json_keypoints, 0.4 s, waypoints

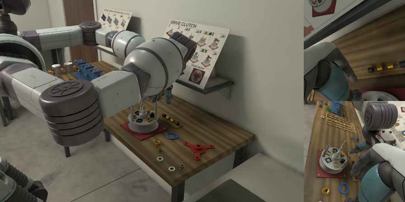R 558 -452 277, 0 0 -100, 49 87 0, 54, tips 22 21 153, 34 95 155, 9 95 154. L 688 -215 143, -24 9 -97, -88 -44 18, 8, tips 21 -38 153, 23 -79 154, 9 -54 88. Base. Camera -63 -1185 702, 54 73 -42, 80 -60 0
{"right": {"points": [558.0, -452.2, 397.0, 540.1, -484.6, 277.0, 576.5, -420.2, 277.0], "thumb": [21.6, 20.5, 153.2], "index": [33.5, 95.0, 154.6], "middle": [8.6, 94.7, 154.4]}, "left": {"points": [717.3, -226.3, 258.7, 675.9, -221.2, 145.3, 700.7, -208.9, 140.3], "thumb": [20.7, -37.6, 152.9], "index": [23.3, -78.6, 154.5], "middle": [9.0, -53.7, 87.5]}, "base": [0.0, 0.0, 0.000]}

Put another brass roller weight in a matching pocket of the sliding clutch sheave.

{"right": {"points": [558.8, -452.5, 396.8, 540.6, -485.2, 276.8, 577.5, -420.1, 276.8], "thumb": [21.6, 20.6, 153.2], "index": [33.3, 95.2, 154.6], "middle": [8.5, 94.6, 154.3]}, "left": {"points": [722.1, -244.1, 224.9, 705.8, -240.5, 105.2, 734.3, -235.9, 105.0], "thumb": [20.9, -37.8, 152.9], "index": [22.8, -78.5, 154.4], "middle": [8.6, -53.8, 91.5]}, "base": [0.1, -0.1, 0.000]}
